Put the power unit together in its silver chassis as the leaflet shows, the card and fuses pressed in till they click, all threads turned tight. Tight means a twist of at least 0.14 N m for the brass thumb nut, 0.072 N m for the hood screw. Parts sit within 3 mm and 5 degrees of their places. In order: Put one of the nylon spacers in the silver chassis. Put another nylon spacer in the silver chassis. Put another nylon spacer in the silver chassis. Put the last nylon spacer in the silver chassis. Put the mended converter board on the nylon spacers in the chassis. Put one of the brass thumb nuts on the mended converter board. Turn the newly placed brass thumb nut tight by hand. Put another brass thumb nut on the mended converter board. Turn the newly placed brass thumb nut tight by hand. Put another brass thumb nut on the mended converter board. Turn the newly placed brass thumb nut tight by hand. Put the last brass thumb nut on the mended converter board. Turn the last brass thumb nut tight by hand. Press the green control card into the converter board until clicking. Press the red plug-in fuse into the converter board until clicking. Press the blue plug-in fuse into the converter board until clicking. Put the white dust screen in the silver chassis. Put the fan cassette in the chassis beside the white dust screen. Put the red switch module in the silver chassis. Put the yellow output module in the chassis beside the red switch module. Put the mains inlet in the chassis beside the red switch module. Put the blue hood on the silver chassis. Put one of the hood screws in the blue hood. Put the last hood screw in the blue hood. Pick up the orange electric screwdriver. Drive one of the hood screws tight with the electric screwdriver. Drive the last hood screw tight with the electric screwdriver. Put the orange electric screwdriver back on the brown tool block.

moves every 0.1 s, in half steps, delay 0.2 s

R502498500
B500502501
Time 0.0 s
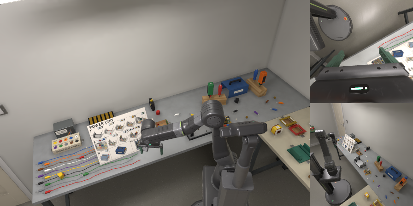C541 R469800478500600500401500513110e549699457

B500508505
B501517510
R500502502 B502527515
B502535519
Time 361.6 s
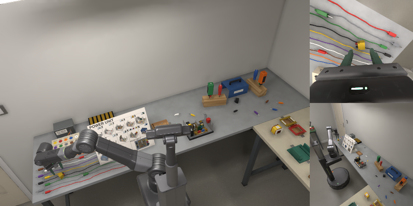C541 R307843482500600500433500425052e389743461

R502540500
R502532498
R502524498
R502516500
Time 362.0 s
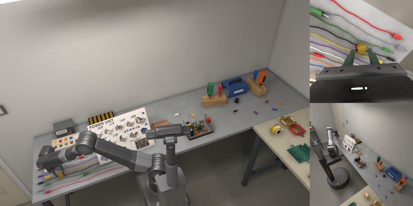C541 R308851482500600500434500425042e386747462

R502506500
R502500500
hold
hold
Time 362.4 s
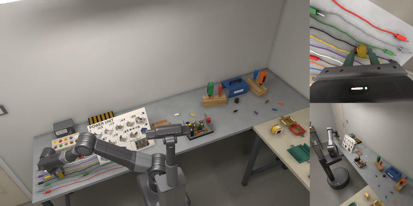C541 R308855482500600500434500425042e385749462

R502498500500500500460
R502498500500500500460
R502498498500500500460
R502498498500500500464
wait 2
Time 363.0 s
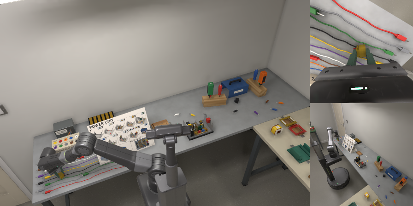C541 R308855482500600500434500425026e385749462

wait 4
R502486500
R502472500
R502450500
R504434500
R514432501
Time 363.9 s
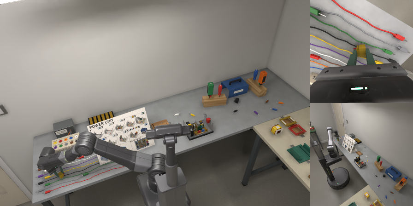C541 R308852482500600500434500425026e386748462

R530444504
R557466509
R583484513
R609494517
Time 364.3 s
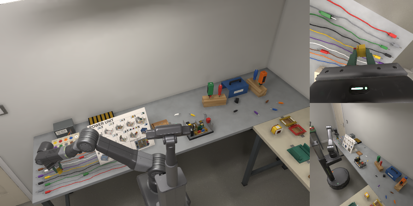C541 R310840483500600500434500425026e391740462

R627496520
R635496521
R631496521
R617498518
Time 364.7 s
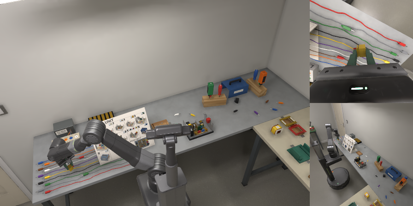C541 R332838486500600500434500425026e404725463

R601498516
R581498513
R563498509
R544498508
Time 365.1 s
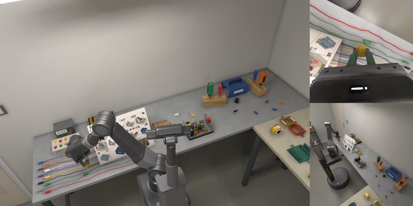C541 R357838490500600500434500425026e418714465

R528498504
R514500501
hold
hold
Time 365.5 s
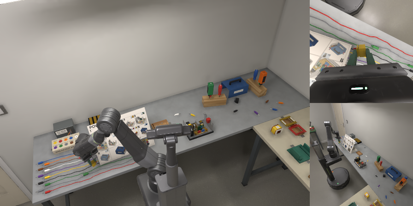C541 R367837492500600500434500425026e424710466

hold
B500496500
B500490500
B500482500
B500475500
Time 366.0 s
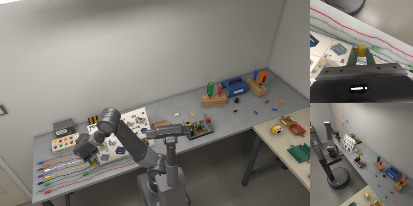C541 R367838492500600500434500425026e424710466

B501468500
R502498500 B501462500
B501456500
B500450500
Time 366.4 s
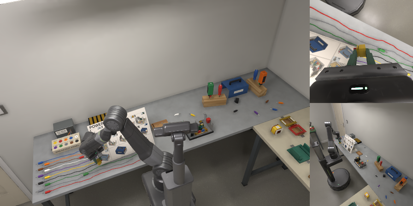C541 R377837495500600500434500425026e434710469

B500445500
B501441500
B501437500
B501433499
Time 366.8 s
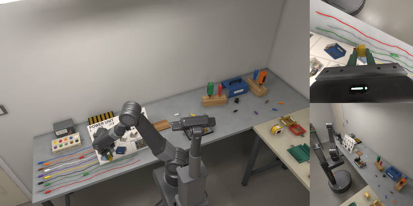C541 R396837503500600500434500425026e453710477

B501430499
B501428500
B501427500
B501426500
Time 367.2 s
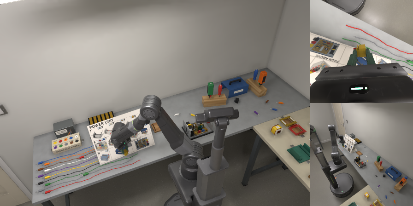C541 R419837511500600500434500425026e479710487

B501426500
B501427500
B500429500
B500432500
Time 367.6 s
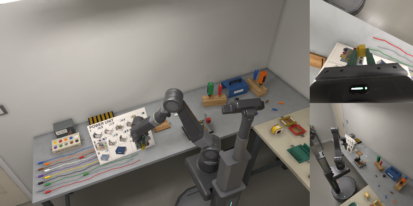C541 R452837524500600500434500425026e509710498

B501435500
B501438499
B501442499
B500447500
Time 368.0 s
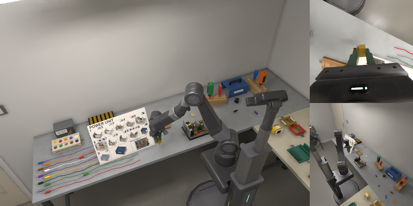C541 R477837532500600500434500425026e536710508

B501453500
B501459500
B501465500
B500472500
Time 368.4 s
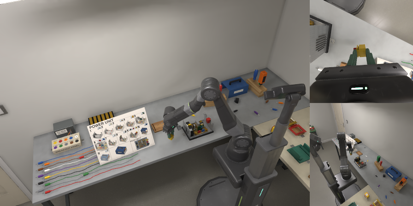C541 R502837542500600500433500425026e558710516

B500479500
B500486500
B500493500
hold
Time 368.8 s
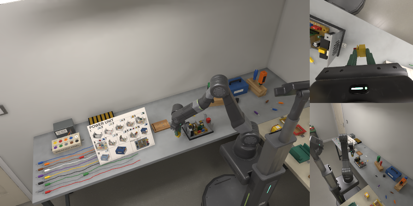C541 R514837546500600500433500425026e570710520

hold
hold
hold
R504488500
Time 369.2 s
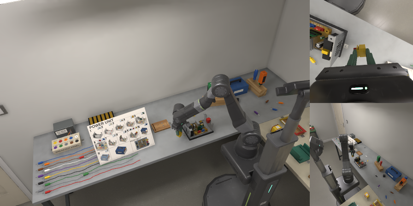C541 R515837547500600500433500425026e572710521

R504478502
R511460507500502500500
R525448516500506500500
R542446527500510500500
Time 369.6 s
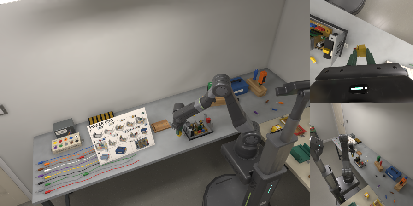C541 R515835547500600500433500425026e573709520

R557454539500514500500
R574470550500518500500
R588486561500522500500
R597494568500526500500
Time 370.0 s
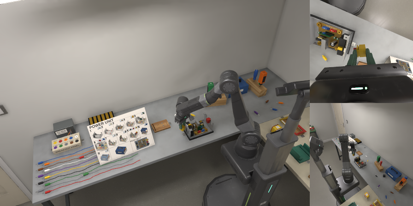C541 R523825552500600500428500430026e584704521

R603496572500526500500
R605494572500526498500
R603494570500526498500
R595496566502524498500
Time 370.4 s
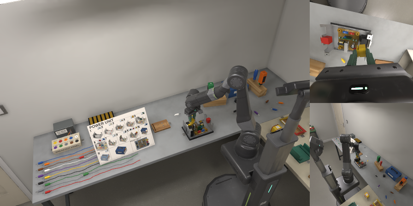C541 R542823566499600500417499444026e596700525

R584498559502520500500
R569502547502516498500
R553508538500514498500
R534522525500510498500
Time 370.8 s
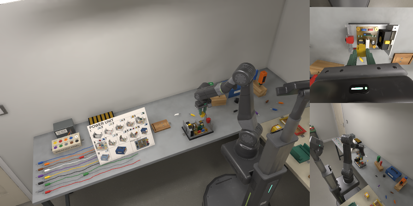C541 R562822580499600500409499459026e604699529

R519534512
R508532503
R504520500
R502508500
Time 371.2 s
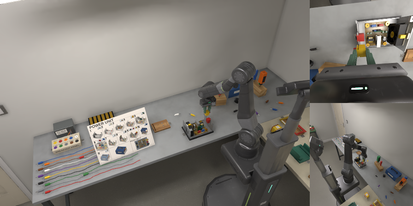C541 R570827586500600500406500466026e603700533

R500502500
hold
hold
hold
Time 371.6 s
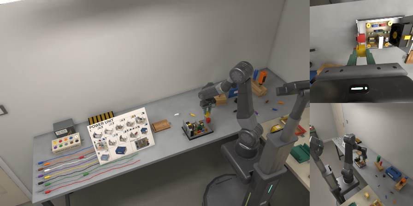C541 R571829586500600500406500466026e602700535

hold
hold
hold
hold
R500500498
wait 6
R500500498502502502500
R500502498
R502504498
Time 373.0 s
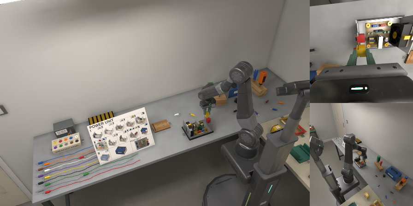C541 R570830586500600500406500466026e601700535

R502504498
R502504498
R502504498
R502506500
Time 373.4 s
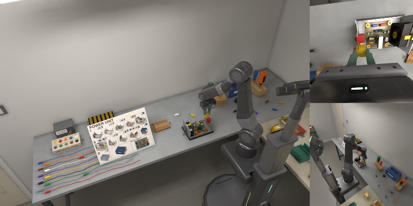C541 R570830586499600501406500467026e601700535

R500508500
hold
R502502498
R502500498
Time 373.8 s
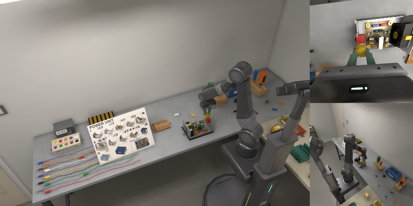C541 R570832586499600501406500467026e600701536

hold
R502500498
R502508498
R502516498
R502524498
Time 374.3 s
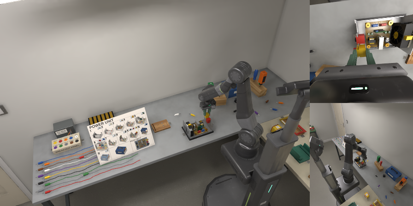C541 R570832586499600501406500466026e600701536

R502526498
R502522498
R502516498
hold
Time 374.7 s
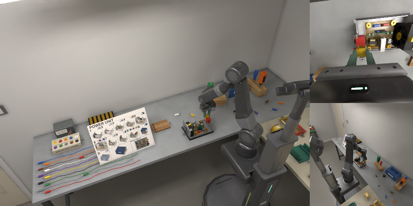C541 R570837586499600501406500466026e597703539

hold
hold
R502500498500500500510
hold
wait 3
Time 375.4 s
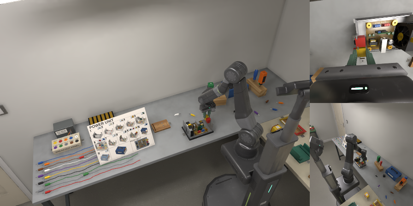C541 R570839586499600501406500466026e596703540

hold
R500494500
R500484498
R500478498
R502478500
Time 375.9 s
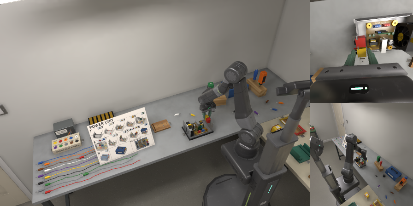C541 R570839586500600501406500466036e596703540

R502484500
hold
hold
hold
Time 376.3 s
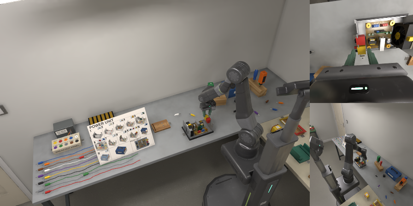C541 R571835586499600501406500466036e599702538

R502488500500500502525
R504478502500498502500
R513470509500488500500
R527472520500476498500
R547486536500458500500
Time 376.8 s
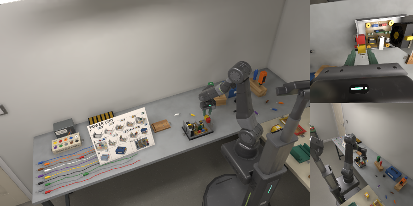C541 R571832586499600501406499466036e600701536

R564500551500442500500
R581508567500426498500
R594508578500414498500
R604506584500406500500
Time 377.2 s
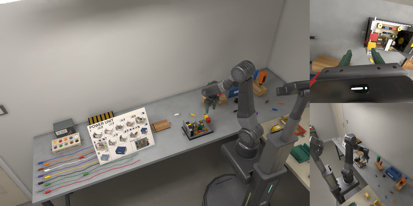C541 R580829593499600500420499440061e605700538

R608502587500402500500
R608502587502402498500
R608504587502402498500
R608508587502400498500
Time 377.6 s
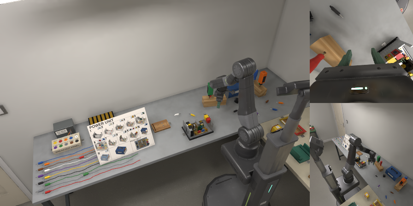C541 R601830611499600499474498403061e610703550

R606512585502402500500
R598526578502410500500
R587540569502420498500
R572548558500432498500
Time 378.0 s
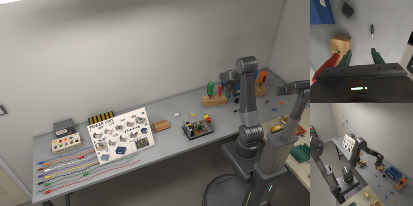C541 R623832629499600499544500410061e618709564

R558546549500444498500
R547538538502456498500
R536530527502466500500
R523520516502478500500
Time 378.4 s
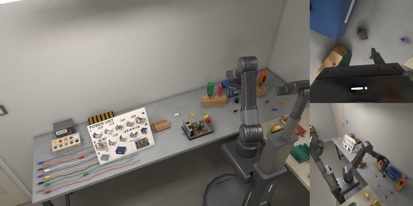C541 R639842643500600498582499443061e625718579

R513510511502486500500
R504504504
R500500500
hold
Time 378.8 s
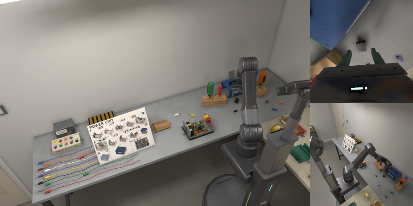C541 R645846647500600499592500460061e628723584

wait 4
R498498496
R496498496
hold
hold
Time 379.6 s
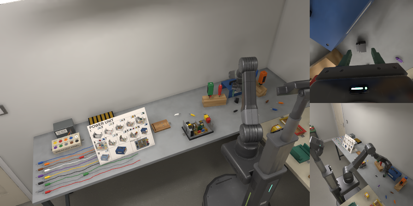C541 R645847647500600500592500460061e628723584

R500498498
R500498498500500500490
R498506498
R498516498
R498530498
R498540498
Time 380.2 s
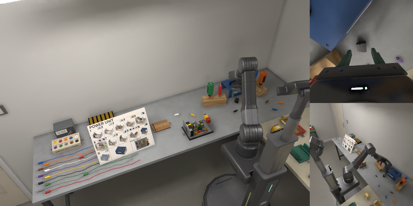C541 R645848647500600500592500460055e628723584

R498540500
R500534498
R500524498
R500516496
